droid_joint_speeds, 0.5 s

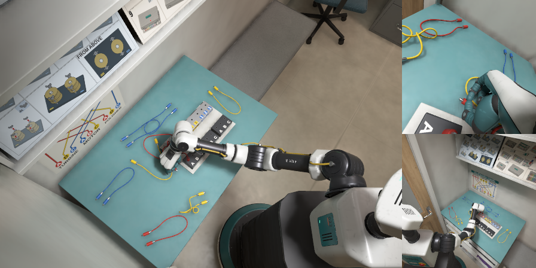R joints 35 20 69 46 -87 -48, 553 -305 11, -12 3 -99, 70 72 -6, 0, tips 18 38 105, 20 51 107, 7 44 65, -10 41 58, -21 41 52. Torso joints 397. Base. Camera 497 86 1272, -5 -41 -91, -100 0 5

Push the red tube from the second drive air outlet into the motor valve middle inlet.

[0.18, -0.03, -0.24, -0.06, -0.07, 0.06, 0.86, -0.001, -0.017, 0.000, -0.002, 0.022, 0.002, 0.000, 0.000, 0.013, -0.002, -0.001, 0.013, -0.001, -0.001, 0.007, 0.000, 0.000, 0.000, 0.000]
